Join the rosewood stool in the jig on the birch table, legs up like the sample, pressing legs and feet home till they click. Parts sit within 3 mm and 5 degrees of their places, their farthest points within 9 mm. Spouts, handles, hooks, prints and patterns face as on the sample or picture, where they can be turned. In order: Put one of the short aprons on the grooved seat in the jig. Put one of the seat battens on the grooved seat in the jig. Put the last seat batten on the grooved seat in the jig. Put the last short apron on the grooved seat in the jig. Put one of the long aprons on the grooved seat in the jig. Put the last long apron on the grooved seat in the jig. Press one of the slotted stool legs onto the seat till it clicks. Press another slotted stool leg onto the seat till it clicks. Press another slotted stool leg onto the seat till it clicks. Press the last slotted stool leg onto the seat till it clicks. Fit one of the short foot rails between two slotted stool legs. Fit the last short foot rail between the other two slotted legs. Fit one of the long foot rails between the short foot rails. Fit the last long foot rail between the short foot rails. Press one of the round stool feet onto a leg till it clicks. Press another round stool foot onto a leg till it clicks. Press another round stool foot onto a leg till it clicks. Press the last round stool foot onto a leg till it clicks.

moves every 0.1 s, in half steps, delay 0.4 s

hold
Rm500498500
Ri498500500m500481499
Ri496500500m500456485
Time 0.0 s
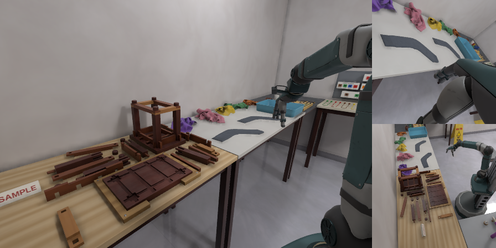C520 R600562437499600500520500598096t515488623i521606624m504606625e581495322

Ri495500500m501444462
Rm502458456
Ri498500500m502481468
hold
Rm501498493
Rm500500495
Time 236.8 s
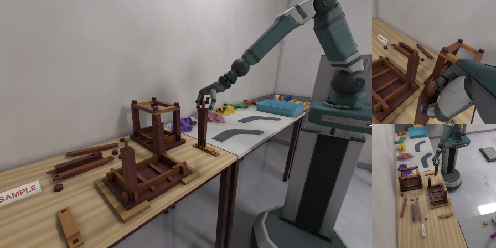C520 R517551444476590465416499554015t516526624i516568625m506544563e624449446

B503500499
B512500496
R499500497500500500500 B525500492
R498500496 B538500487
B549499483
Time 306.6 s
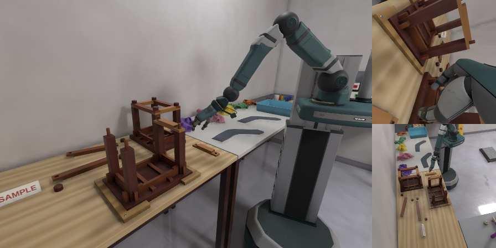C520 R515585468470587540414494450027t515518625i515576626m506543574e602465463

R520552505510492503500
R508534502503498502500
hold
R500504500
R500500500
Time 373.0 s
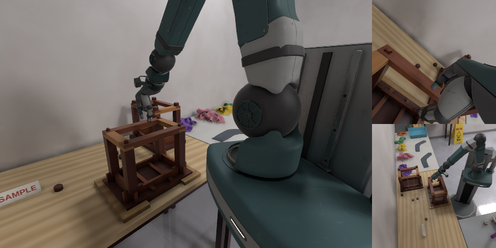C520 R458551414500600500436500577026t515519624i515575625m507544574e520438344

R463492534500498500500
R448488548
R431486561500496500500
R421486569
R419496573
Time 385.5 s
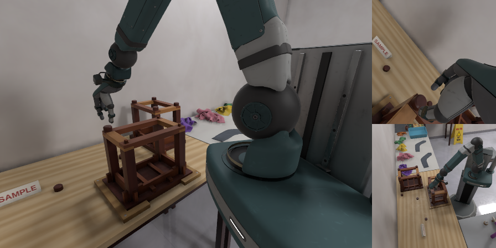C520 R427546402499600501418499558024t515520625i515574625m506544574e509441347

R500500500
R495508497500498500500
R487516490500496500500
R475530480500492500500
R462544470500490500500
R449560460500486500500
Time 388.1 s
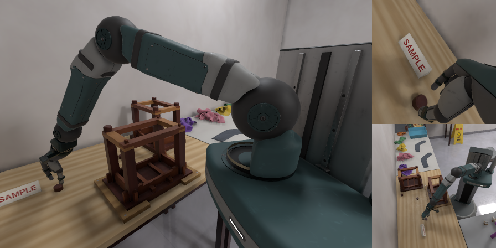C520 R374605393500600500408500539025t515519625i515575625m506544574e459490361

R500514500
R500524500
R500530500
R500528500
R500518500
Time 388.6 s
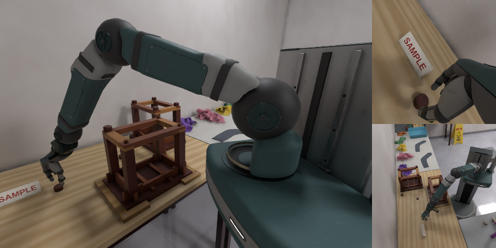C520 R374607393500600500408500539025t515519625i515575625m506544574e459491361

R500508500
hold
R500500500
Rt500506500i500495500
hold
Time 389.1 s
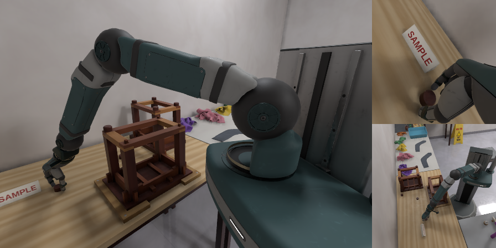C520 R374613393500600500408500539025t515519625i515575625m506544574e458495362

Rt500506500i500495500
Rt500505500i500495500
Rt500501500i500498500
Rt500506499i500494499m500500499
Rt500511497i501490497m500500497
Rt501513496i502487496
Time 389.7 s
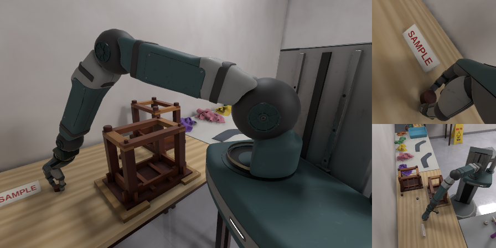C520 R374613393500600500408500539016t515525625i515570625m506544574e458496362

Ri502488497m500500497
Rt501512497m500500497
Rm500500497
Ri501488497m500500497
Rm500500497
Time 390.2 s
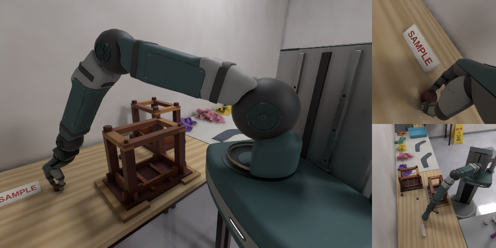C520 R374613393500600500408500539012t515528624i516567625m506544572e458496362

hold
R500492500m500500497
R501480498
R507462497
R515446495m500501498
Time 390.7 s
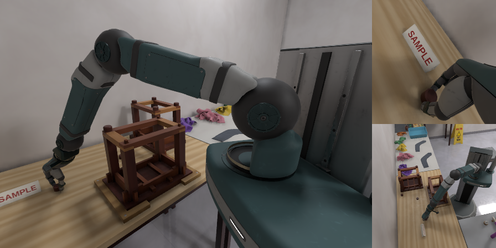C520 R374613393500600500408500539011t515529624i515567625m506544567e458496362

R527432490
R537426485
R544424482
R546426481
R545436483
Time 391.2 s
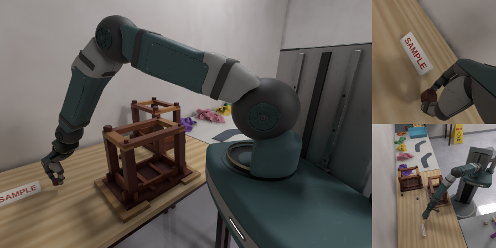C520 R376604392500600500408500539012t515529624i515567625m506544564e460489361

R540446484498502499500
R528462489
R516476493
R507490497
hold
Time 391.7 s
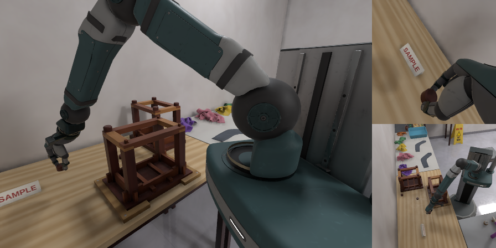C520 R388586388500600501408499539012t515529624i515567625m506545563e470470357

hold
hold
B496500502
B486500509
B471499520
B456499531
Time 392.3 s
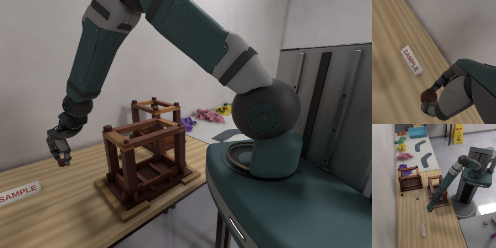C520 R391582387500600500408500540012t515529624i515567625m506545563e474465355

R505496499 B445498537
R503498499 B440498539
B441498540
B446498536
B455499531
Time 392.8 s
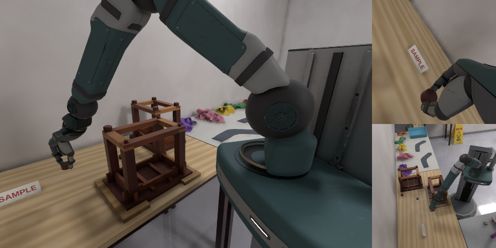C520 R398582381500600500406500535012t515529624i515567625m506545563e483465354

B468499521
B483500511
R496502500
hold
hold
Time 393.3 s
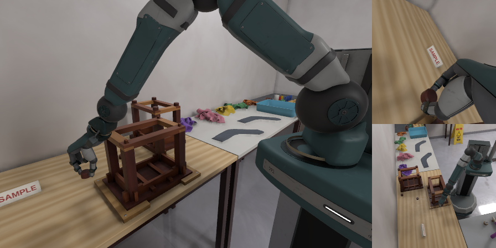C520 R421581369500600500402500522012t515529624i515567625m506545563e508465353

hold
hold
hold
R505494499
R516484496
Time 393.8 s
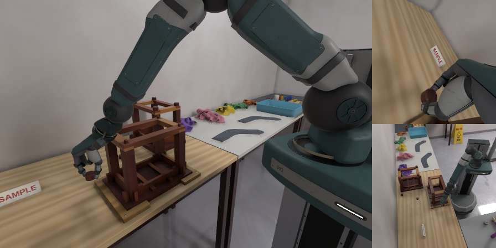C520 R424582368500600500402500520012t515529624i515567625m506545563e512465354

R530468493
R542454488500498500500
R559438484
R570428481500498500500
R575422484
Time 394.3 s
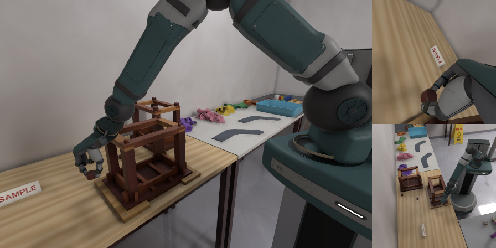C520 R425580367500600500402500520012t515529624i515567625m506545563e513463353

R573422491
R564424513501504498500
R551430535501508498500
R529450557500512500500
R510476565500514500500
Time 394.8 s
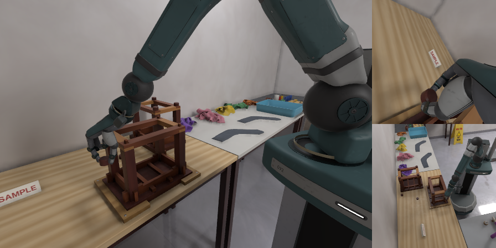C520 R440565364499600500402499519012t515529624i515567625m506545563e530449350

R501500549501510498500
R498512527
R501510510500502500500
hold
hold
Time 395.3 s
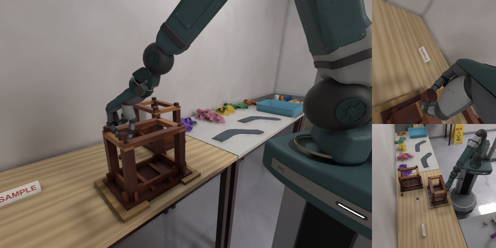C520 R451550373499600501404499527012t515529624i515567625m506545563e545442349

hold
R499502502
R500504500502498501500
R500506500
R500508500
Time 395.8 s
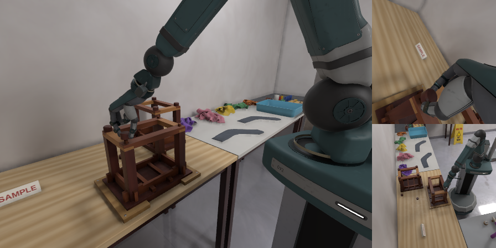C520 R451552376499600501404499529012t515529624i515567625m506545563e544442350

R500510500
R500510500
R500510500
R500510500
R502510501
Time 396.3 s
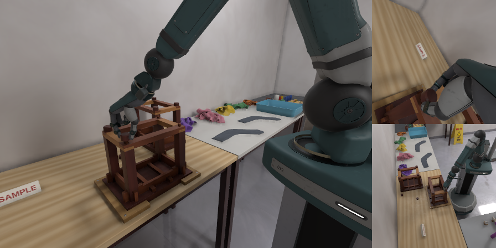C520 R451553376499600502404499528012t515529624i515567625m506545563e543443351

R502510501
R503508499
R501508498
R500508500
hold
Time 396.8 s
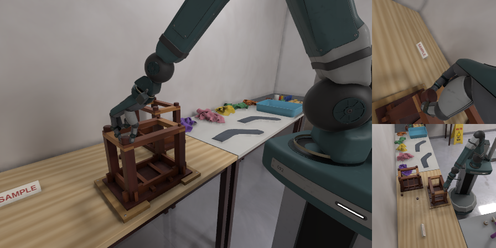C520 R451556376499600502404498528012t515529624i515567625m506545563e542443351

hold
R500502500
R500498500
R500496500
R500492500
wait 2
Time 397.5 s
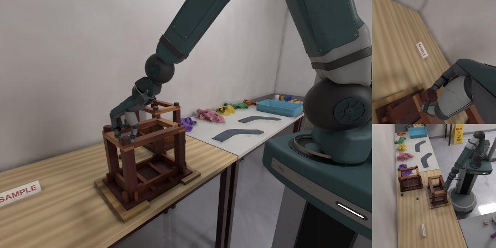C520 R451556376499600502404498528012t516529624i515567625m506545563e542443351

Rt500509498i501491498
Rt500503499i500497499
Rt500499500i500501500
Rt500497500i500503500
Rt500496500i500505500
Rt500493500i500506500m500499505
Rt500495500i500504500m500498507
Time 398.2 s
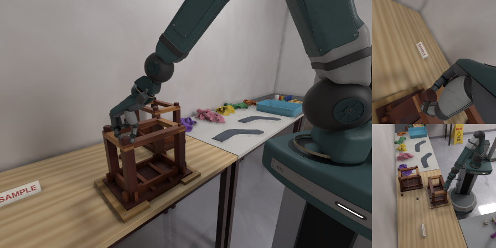C520 R451556376499600502404499528013t515528624i515567625m506545563e542443351

Ri500501500m500498508
R500498500m500500506
R500492500m500501504
R499480502t500498500i500501500
R496462502m500500502
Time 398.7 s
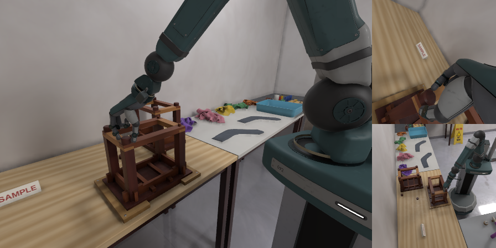C520 R451555376499600502404498528023t515521624i515574625m506543568e542443351

R490448505
R475454515
R459468522500502500500
R462484521
R475494515
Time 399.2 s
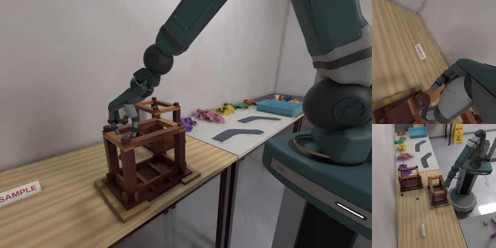C520 R450549376499600502404498528025t515519624i515575625m506543574e545442350

R489498507
R496500502500500500500
hold
hold
B501500499
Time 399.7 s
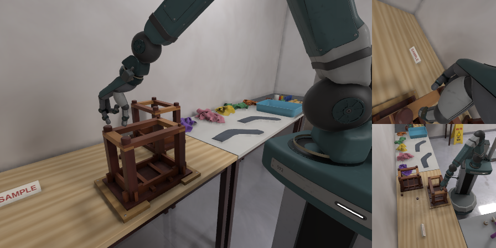C520 R443543380499600502404499529025t515519624i515575625m506543574e543443351

B506500493
B515500481
R497500501 B527499466
B538498451
R496502502 B547497440
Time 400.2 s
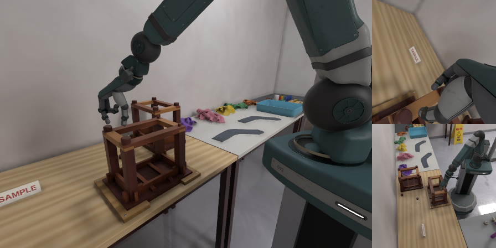C520 R443543381499600502404499529025t515519624i515575625m506543574e542443351

B554497433
B560496427
R499500502 B563495422
R499500502500502500500 B564495420
B563495423
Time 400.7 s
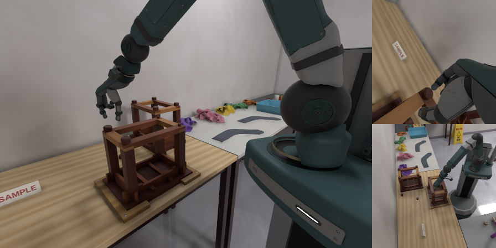C520 R433543396500600502410499543025t515519624i515575625m506543574e529443352

B561495427
B556496433
B548497444
R503500499500500500500 B539498454
B528498466
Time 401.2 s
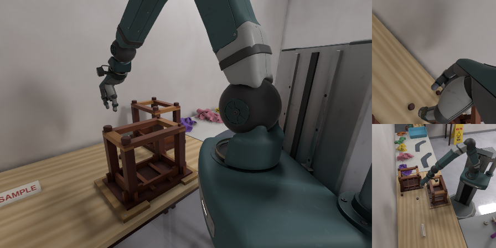C520 R422543428500600502426499567025t515519624i515575625m506543574e502443359

B517499479
R501498498
hold
hold
R500500500
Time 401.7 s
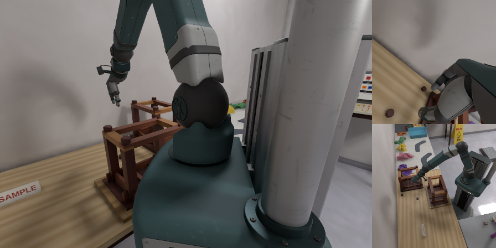C520 R418544449501600502439499579025t515519624i515575625m506543574e484443368

hold
hold
hold
R499506506
R495516516
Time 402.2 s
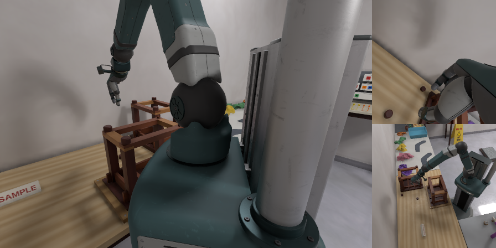C520 R418543449500600502439499579025t515519624i515575625m506543574e483443368

R490532529500502500500
R486544543500504500500
R480560556500504500500
R478568564500504500500
R478574568500504500500
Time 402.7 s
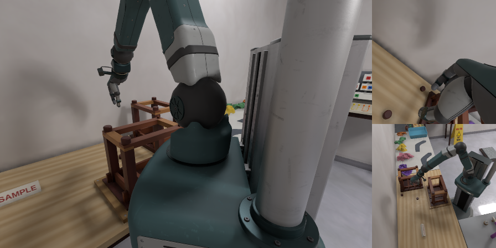C520 R418546452501600502439499580025t515519624i515575625m506543574e482444370

R477574570500506500500
R477574570
R478576571502504501500
R478576571502504501500
R478574571501506503500
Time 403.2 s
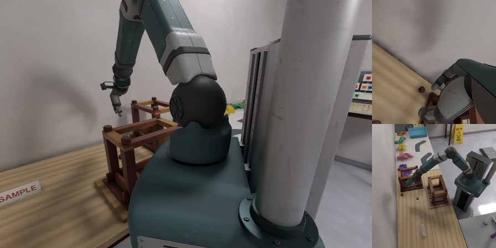C520 R412562467501600501442500582025t515519624i515575625m506543574e473455385

R477574570
R477574570502504501500
R478576568502504501500
R480576565
R483570555502502501500
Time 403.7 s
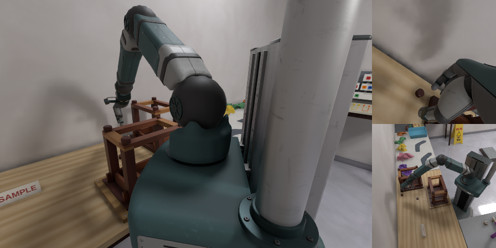C520 R406581485500600500446500584025t515519624i515575625m506543574e464475401

R487562541502502501500
R493544524
R498530508
R501512503
R500506500500500500500
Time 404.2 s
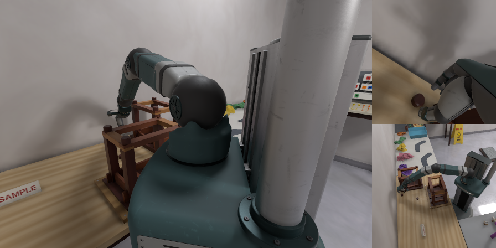C520 R401600501500600500448500585025t515519624i515575625m506543574e460502412

R500500500
R500500500
hold
hold
R500506500
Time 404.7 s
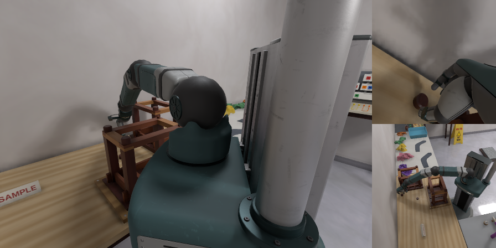C520 R401606503500600500448500585025t515519624i515575625m506543574e459511414

R500512500
R499524497
R499530497
R501528498
R500518500
R500510500
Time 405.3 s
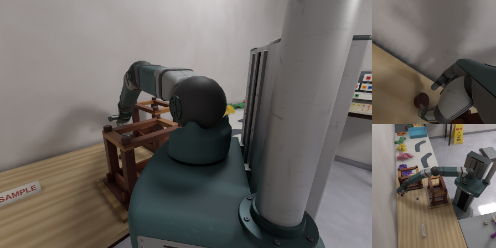C520 R401607503500600500448500585025t515519624i515575625m506543574e459512414

hold
hold
Rt500505500i500496500
hold
Rt500505500i500495500
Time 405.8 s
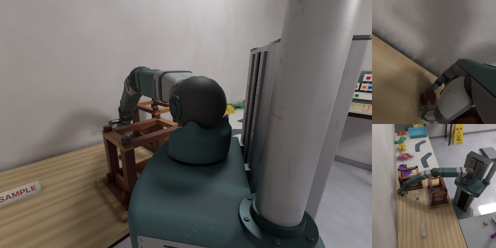C520 R401613502500600500448500585025t515519624i515575625m506543574e459517414

Rt500504500i500496500
Rt500504500i500496500
Rt500499500i500499500
Rt501504499i501495499m500500499
Rt501509498i502491498m500500497
